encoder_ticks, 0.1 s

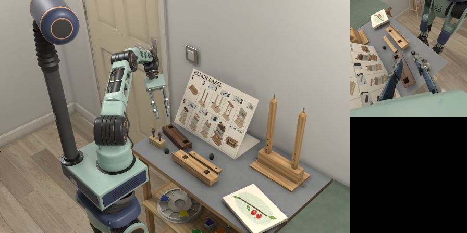R joints -45 71 -14 51 -8 100 -26, 463 237 158, -31 -66 -69, -89 45 -3, 40. Torso joints 438. Base. Camera -600 -1084 1350, 53 61 -58, 74 -68 -4
1538,2854,1891,2628,1956,3188,1752,40,438,0,0,2048

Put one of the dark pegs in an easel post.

1525,2871,1912,2595,1996,3194,1799,40,438,0,0,2048
